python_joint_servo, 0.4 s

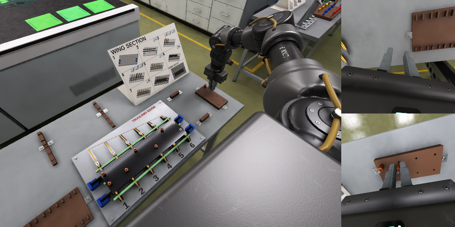R joints 85 60 -121 58 -59 15 -1, 486 -647 892, 0 -1 -100, -100 -7 0, 11. L joints 95 72 -111 123 -76 -7 -57, 372 448 973, 0 0 -100, -29 -96 0, 26. Torso joints 831. Base. Camera 110 -48 1520, 47 -39 -79, -63 -78 0
right.servo_j([1.492, 1.040, -2.108, 1.008, -1.021, 0.267, -0.010])
right.gripper.move(0.011)
left.servo_j([1.662, 1.257, -1.934, 2.147, -1.323, -0.126, -0.997])
left.gripper.move(0.026)
torso.move(0.831)
base.move(0.000, 0.000, 0.000)

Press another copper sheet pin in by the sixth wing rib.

right.servo_j([1.668, 1.145, -2.093, 1.380, -1.156, 0.118, 0.182])
right.gripper.move(0.000)
left.servo_j([1.663, 1.254, -1.933, 2.145, -1.324, -0.124, -0.996])
